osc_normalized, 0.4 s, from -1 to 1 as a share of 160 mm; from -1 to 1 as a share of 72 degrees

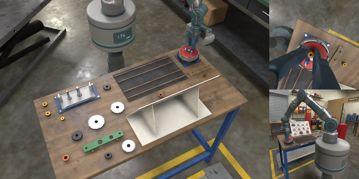R 552 286 85, 1 1 -100, 100 6 1, 18. Base. Camera 1384 -624 1084, -55 32 -77, 52 86 -1

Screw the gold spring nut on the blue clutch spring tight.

[0.010, 0.005, 0.001, 0.002, -0.004, -0.003, 0.27, 0.000, 0.000, 0.000]
